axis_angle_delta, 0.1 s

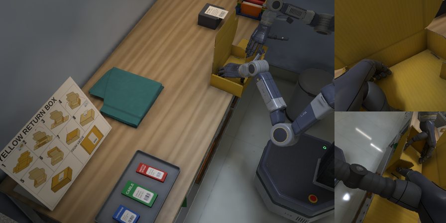R 461 -198 827, -1 -9 -100, 11 99 -9, 96, tips 122 1 31, 25 136 105, -1 155 100, -16 138 105, -33 115 94. L 527 36 819, 2 -30 -95, -99 10 -5, 84, tips 15 4 124, 21 -95 126, 4 -96 125, -13 -97 121, -28 -95 107. Base. Camera 312 1185 2008, 27 -54 -79, -90 -44 -1

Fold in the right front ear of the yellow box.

right position: 0.4 2.9 -0.1; rotation: 0.00 0.03 1.00 4.0; thumb: 0.0 -0.1 0.1; index: 0.0 0.2 -0.2; middle: 0.4 0.2 -0.2; ring: 0.0 0.0 0.0; little: 0.0 0.0 0.0
left position: -0.1 -0.1 -1.3; rotation: -0.22 0.97 -0.12 1.6; gripper: 6.9; thumb: -0.1 -0.6 0.1; index: 0.0 0.0 0.0; middle: 0.0 0.1 0.0; ring: -0.2 -0.1 0.1; little: 0.0 -0.2 0.0
base: 0.0 0.0 0.0
